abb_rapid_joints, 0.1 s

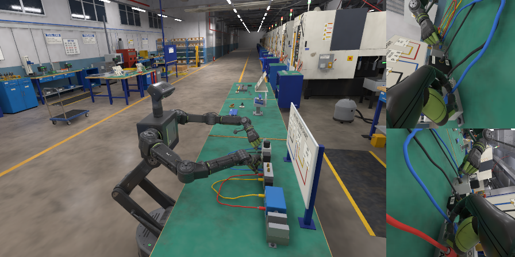R joints 74 33 -70 70 103 -46 -76, 645 -92 37, 54 15 -83, -2 99 17, 0, tips 18 36 105, 20 52 107, 6 43 63, -10 41 57, -22 41 51. L joints 71 40 -65 67 110 -53 -87, 645 179 38, 53 -15 -83, 1 99 -17, 0, tips 19 -37 105, 19 -54 108, 7 -45 63, -10 -42 56, -22 -42 51. Torso joints 341. Base. Camera 593 -1250 743, -25 90 -36, 97 25 -5
T_ROB_R: MoveAbsJ [73.8,32.8,-70.5,70.2,103.2,-46.2,-76.5], vmax, fine, tool0;
T_ROB_R: g_MoveTo 0.0;
T_ROB_R: Set_thumb [18.0,35.6,105.0];
T_ROB_R: Set_index [19.6,51.8,106.7];
T_ROB_R: Set_middle [6.3,43.4,63.5];
T_ROB_R: Set_ring [-9.8,41.2,56.8];
T_ROB_R: Set_little [-21.7,41.0,51.3];
T_ROB_L: MoveAbsJ [71.4,40.2,-65.3,67.5,109.9,-52.8,-87.2], vmax, fine, tool0;
T_ROB_L: g_MoveTo 0.0;
T_ROB_L: Set_thumb [19.3,-36.9,105.2];
T_ROB_L: Set_index [19.3,-54.4,107.9];
T_ROB_L: Set_middle [6.6,-44.6,63.0];
T_ROB_L: Set_ring [-9.6,-41.9,56.5];
T_ROB_L: Set_little [-21.8,-41.6,51.2];
Set_torso [340.8];
Set_base [0.0,0.0,0.0];

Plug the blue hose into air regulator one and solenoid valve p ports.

T_ROB_R: MoveAbsJ [74.0,32.6,-70.3,69.7,102.9,-45.9,-76.5], vmax, fine, tool0;
T_ROB_R: Set_thumb [19.8,55.1,93.2];
T_ROB_R: Set_index [23.6,32.5,92.8];
T_ROB_R: Set_middle [6.3,45.4,62.7];
T_ROB_R: Set_ring [-9.8,41.8,56.3];
T_ROB_R: Set_little [-21.3,41.1,51.1];
T_ROB_L: MoveAbsJ [71.6,40.1,-65.0,67.1,109.5,-52.2,-87.1], vmax, fine, tool0;
T_ROB_L: g_MoveTo 0.6;
T_ROB_L: Set_thumb [20.9,-57.3,92.2];
T_ROB_L: Set_index [23.8,-34.4,93.1];
T_ROB_L: Set_middle [6.6,-44.8,62.9];
T_ROB_L: Set_ring [-10.6,-42.8,55.6];
T_ROB_L: Set_little [-21.2,-40.9,51.7];
